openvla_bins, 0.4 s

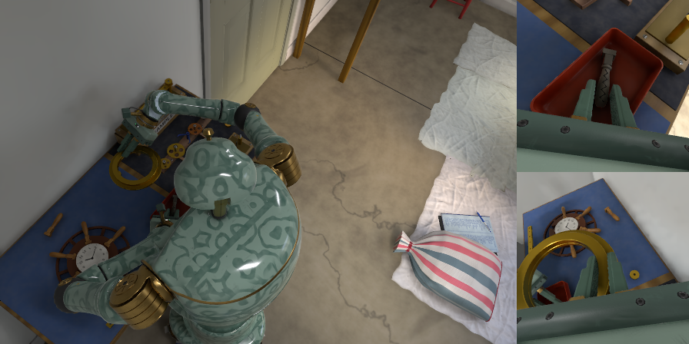R -447 -69 1315, -63 75 22, -69 -66 28, 15. L -314 149 1451, -3 -35 94, 99 10 6, 22. Base. Camera 1396, 10 -47 -88

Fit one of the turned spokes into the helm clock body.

129 127 128 128 128 128 0 128 126 124 128 128 128 52 128 128 128
